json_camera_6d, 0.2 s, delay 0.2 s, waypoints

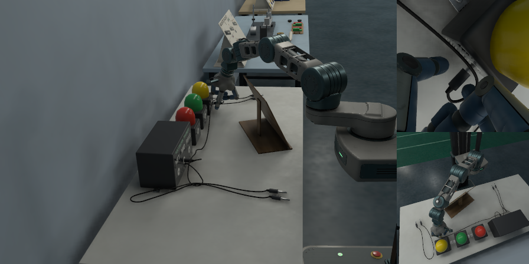R 93 -146 2061, -20 71 67, 16 -65 74, 30, tips 0 -38 160, -24 0 99, 0 11 154, -21 0 125. Base. Camera 833, -6 -90 -44
{"arm": {"position": [0.093, -0.146, 2.061], "rotation": [-0.967, -0.256, -0.022, 0.156, -0.654, 0.741], "gripper": 0.030, "thumb": [0.000, -0.038, 0.160], "index": [-0.024, 0.000, 0.099], "middle": [0.000, 0.011, 0.154], "ring": [-0.021, 0.000, 0.125]}, "base": [0.000, 0.000, 0.000]}

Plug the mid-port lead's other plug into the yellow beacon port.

{"arm": {"position": [0.093, -0.146, 2.061], "rotation": [-0.966, -0.256, -0.022, 0.157, -0.654, 0.740], "gripper": 0.028, "thumb": [0.000, -0.029, 0.158], "index": [-0.024, 0.000, 0.099], "middle": [0.000, 0.019, 0.158], "ring": [-0.020, 0.000, 0.125]}, "base": [0.000, 0.000, 0.000]}
